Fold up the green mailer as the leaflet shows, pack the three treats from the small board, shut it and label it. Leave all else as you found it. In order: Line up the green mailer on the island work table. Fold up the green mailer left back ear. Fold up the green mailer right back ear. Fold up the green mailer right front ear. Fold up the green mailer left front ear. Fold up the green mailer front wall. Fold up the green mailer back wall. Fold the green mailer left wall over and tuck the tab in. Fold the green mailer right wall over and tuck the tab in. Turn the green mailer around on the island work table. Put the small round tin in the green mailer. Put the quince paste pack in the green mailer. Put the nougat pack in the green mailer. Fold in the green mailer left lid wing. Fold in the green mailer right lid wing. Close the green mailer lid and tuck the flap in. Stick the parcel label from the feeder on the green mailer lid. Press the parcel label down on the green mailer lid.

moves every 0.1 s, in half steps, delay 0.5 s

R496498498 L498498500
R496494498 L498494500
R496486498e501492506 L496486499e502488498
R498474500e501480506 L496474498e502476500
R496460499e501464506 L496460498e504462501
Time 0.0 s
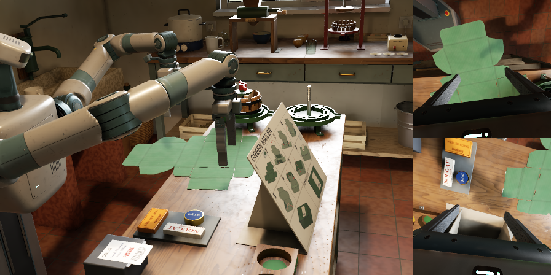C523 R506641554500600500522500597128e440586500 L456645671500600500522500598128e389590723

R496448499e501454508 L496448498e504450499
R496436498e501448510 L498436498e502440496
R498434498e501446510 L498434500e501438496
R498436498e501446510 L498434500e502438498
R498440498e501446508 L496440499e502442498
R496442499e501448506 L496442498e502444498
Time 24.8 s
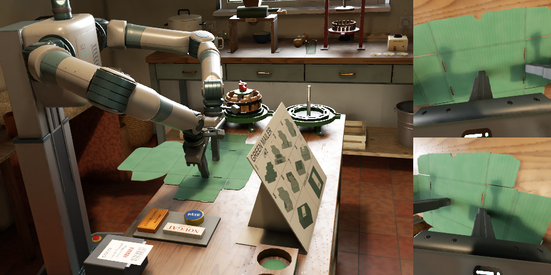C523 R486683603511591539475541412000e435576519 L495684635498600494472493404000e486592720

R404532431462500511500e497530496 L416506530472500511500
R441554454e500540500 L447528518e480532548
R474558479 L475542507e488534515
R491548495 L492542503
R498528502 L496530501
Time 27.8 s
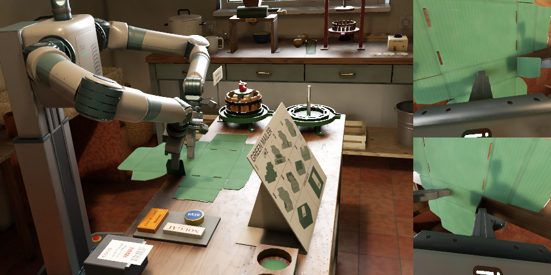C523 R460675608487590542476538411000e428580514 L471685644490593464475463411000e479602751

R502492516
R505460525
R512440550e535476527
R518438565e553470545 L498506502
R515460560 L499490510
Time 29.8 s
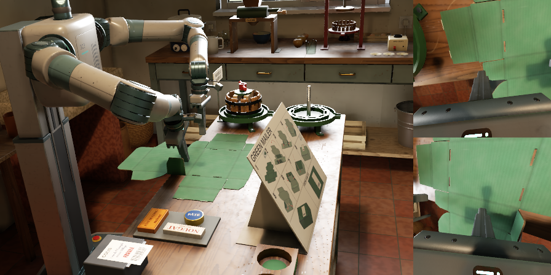C523 R468682634511593536474538411000e445589532 L483680687499600496473496404000e475586769

hold
hold
L498500498
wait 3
R498514500e503504504 L498512498500494500500
R498528500 L497522496500488500500
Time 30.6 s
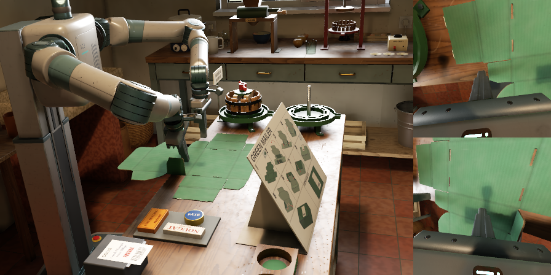C523 R468682634511593536474538411000e445589532 L484683689500600500473500404000e475587768

R498528500 L494522483
L493512475
L493504477
R498510500 L494500483500500502500
L494496485502500514500
L494490485504500529500
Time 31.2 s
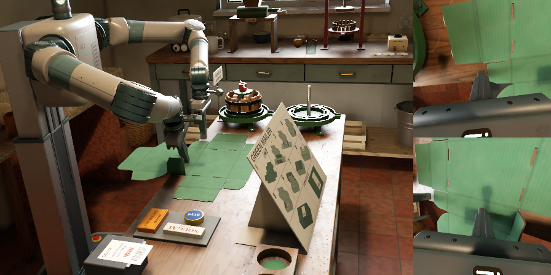C523 R468683634511593536474538411000e445590532 L484684688500600500474500403000e475588767

L494482483503500543500
L494476481498502548500
L495470479484510544500
L493466477469520536500
L490460466459520525500
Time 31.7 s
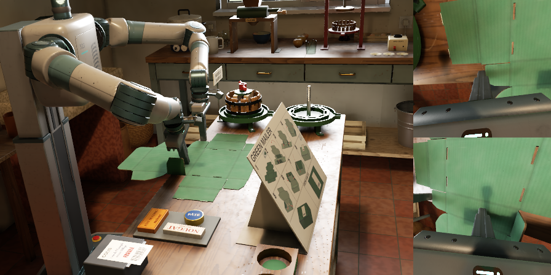C523 R468685634511593536474537411000e445590532 L483686686499600502478502402000e477589764

L487458456452516514500
L481462439455506504500e482514534
L476474422460498499500e488518519
L472490416468490496500e493522505
L474498418475484491500
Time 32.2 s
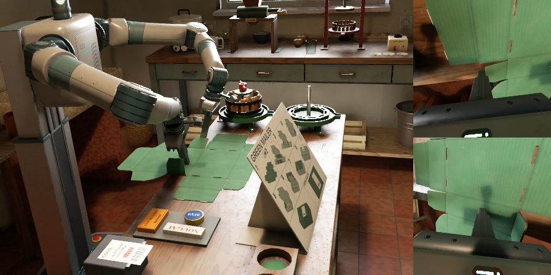C523 R468685633511593536474537411000e445590532 L483682685469595501473493404000e478590760

L475512424480484485500
L477526431482486480500
L481538441487488476500
L484544454489488476500
L488540470492490481500
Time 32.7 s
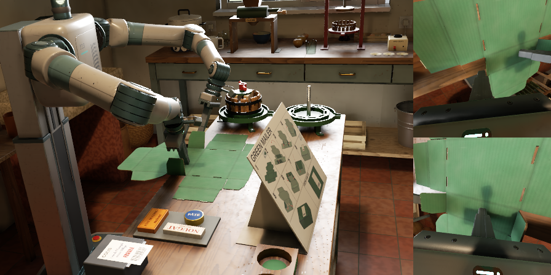C523 R468685633511593536474538411000e445590532 L479675673465590476470465411000e475593766

L492526481494492485500
L494490485
L493460477
L484440452498500500500e522474467
R498506502 L490438436500500500500e531470443
